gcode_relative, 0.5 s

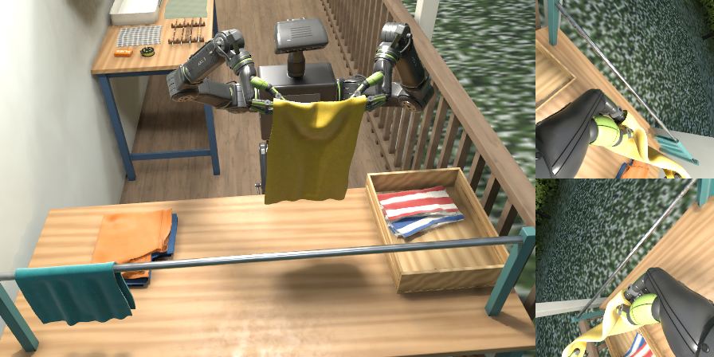R 525 -94 1427, 34 89 -29, 66 -45 -60, 0, tips 16 41 125, 22 52 126, 2 48 124, -13 47 122, -27 49 109. L 528 101 1422, 33 -90 -30, -66 -45 61, 0, tips 14 -38 126, 22 -51 126, 6 -53 127, -12 -47 122, -28 -49 109. Base. Camera 1600 -174 2119, -75 3 -66, 6 100 -3

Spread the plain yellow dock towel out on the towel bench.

T1 G91 G1 X-12.8 Y0.0 Z33.3 A-0.1 B-1.7 C0.1 S0.0
T2 G91 G1 X-13.1 Y0.3 Z33.1 A-0.2 B-1.5 C0.3 S0.2
